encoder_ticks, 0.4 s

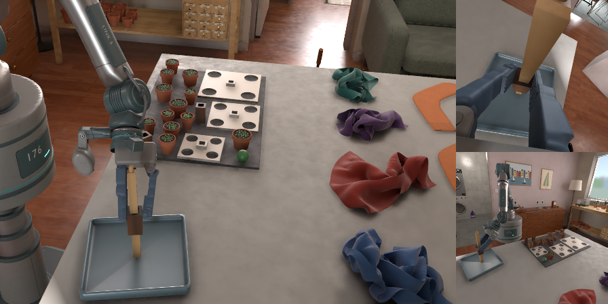R joints 13 37 115 -95 38 -41, 581 -279 977, 29 -69 -67, -92 -40 1, 28. Torso joints 225. Base. Camera 960 -966 1679, -21 79 -57, 96 29 5
2193,2464,3352,962,2476,1583,28,225,0,0,2048

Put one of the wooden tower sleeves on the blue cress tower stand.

2192,2552,3341,864,2488,1707,17,225,0,0,2048
